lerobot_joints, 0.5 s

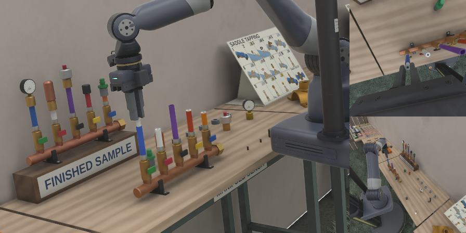R joints -71 48 54 0 79 56, 249 540 228, -1 -1 -100, 25 -97 1, 14. Torso joints 507. Base. Camera -971 1297 562, 79 -57 -24, -60 -79 -13
{"j1.pos": -70.6, "j2.pos": 47.7, "j3.pos": 53.9, "j4.pos": 0.2, "j5.pos": 78.8, "j6.pos": 56.0, "grip.pos": 13, "t1.pos": 507.0, "forward.pos": 0.0, "left.pos": 0.0, "turn_left.pos": 0.0}

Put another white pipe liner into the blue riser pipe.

{"j1.pos": -70.7, "j2.pos": 48.4, "j3.pos": 55.8, "j4.pos": 0.2, "j5.pos": 76.1, "j6.pos": 56.0, "grip.pos": 8, "t1.pos": 506.8, "forward.pos": -0.1, "left.pos": -0.1, "turn_left.pos": 0.0}
